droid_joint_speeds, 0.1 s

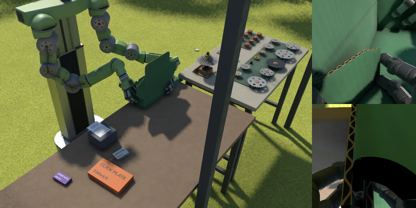R joints -49 -9 39 87 8 -110 -14, 482 86 822, 62 1 -79, -1 100 0, 13, tips 18 -16 144, 18 12 145, -18 12 146, -18 -12 146. L joints 40 10 47 24 117 -135 27, 531 288 813, 31 -89 -34, -95 -28 -14, 39, tips 19 28 147, 18 -28 147, -18 -28 146, -18 28 147. Torso joints 617. Base. Camera 1527 -985 2002, -49 60 -63, 77 64 1

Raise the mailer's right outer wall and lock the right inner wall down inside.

[0.00, 0.00, 0.00, 0.00, 0.00, 0.00, 0.00, 0.91, 0.000, 0.000, 0.000, 0.000, 0.000, 0.000, 0.000, 0.000, 0.000, 0.000, 0.000, 0.000, 0.00, 0.00, 0.00, 0.00, 0.00, 0.00, 0.00, 0.81, 0.000, 0.000, 0.000, 0.000, 0.000, 0.000, 0.000, 0.000, 0.000, 0.000, 0.000, 0.000, 0.000, 0.000, 0.000, 0.00]
